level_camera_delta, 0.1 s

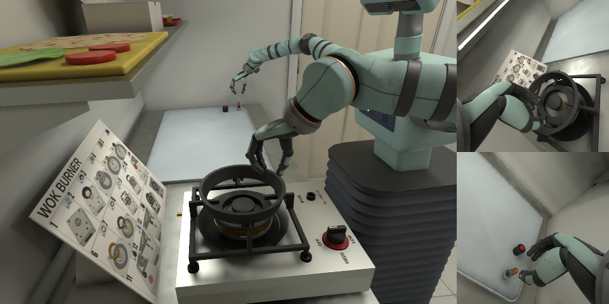R 39 426 1502, 0 100 0, -100 0 6, 28, tips 12 19 104, 20 60 105, 5 60 105. L 68 280 459, 0 100 -1, 88 0 -48, 22, tips 13 -22 104, 20 -56 105, 5 -56 105. Base. Camera 537, -2 47 88, 100 4 0

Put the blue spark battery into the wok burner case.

R501498498500500500501t500500500i500501501m500500501 L501500498500500500499t500499499i500500500m500500500 B500500500
